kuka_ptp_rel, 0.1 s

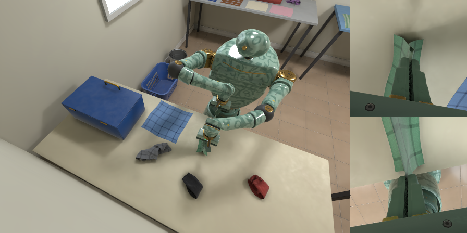R joints 123 21 -101 126 -107 93 -106, 374 -46 121, 1 0 -100, 1 -100 0, 2. L joints 105 -9 -83 44 125 -117 92, 613 -43 120, -1 -1 -100, 1 -100 1, 2. Torso joints 202. Base. Camera 1031 -47 960, -51 -23 -83, -42 91 1

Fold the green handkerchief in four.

R: PTP_REL {A1 0.71, A2 0.21, A3 0.65, A4 -0.19, A5 0.84, A6 0.64, A7 -0.66}
R: GRIP(3.0)
L: PTP_REL {A1 0.76, A2 -0.35, A3 0.26, A4 -0.70, A5 0.85, A6 -0.91, A7 0.22}
L: GRIP(3.1)
